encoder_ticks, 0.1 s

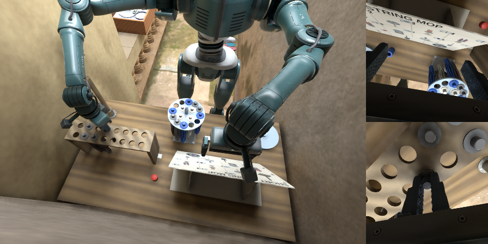R joints 100 55 -122 77 -78 69 -134, 511 -399 220, -1 1 -100, -46 -89 0, 12. L joints 98 2 -93 39 -84 95 -142, 608 58 373, 0 1 -100, 1 -100 -1, 110. Torso joints 508. Base. Camera 778 -46 841, -48 -6 -87, -15 99 2
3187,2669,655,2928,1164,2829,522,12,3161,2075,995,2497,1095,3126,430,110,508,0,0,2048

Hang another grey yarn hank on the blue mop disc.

3243,2681,660,2945,1174,2885,524,0,3161,2075,995,2497,1095,3127,430,110,509,0,0,2048
